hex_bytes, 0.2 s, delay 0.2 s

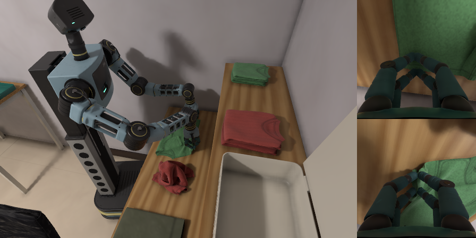R 40 871 738, 9 100 -2, -99 9 -13, 0, tips 18 -5 132, 19 10 132, -19 7 132, -19 -8 133. L 56 889 972, 13 99 -3, -96 13 25, 0, tips 19 1 130, 19 -8 132, -19 -4 132, -19 5 131. Base. Camera 921, -3 67 74, 100 5 0

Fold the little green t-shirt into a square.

7DF88D7BB89C8458F4FFF8008008008008008008008008008008008007FC8247F08DD7FD800FFE80089F86B8007398B180072F8BE8008C78AE800800800
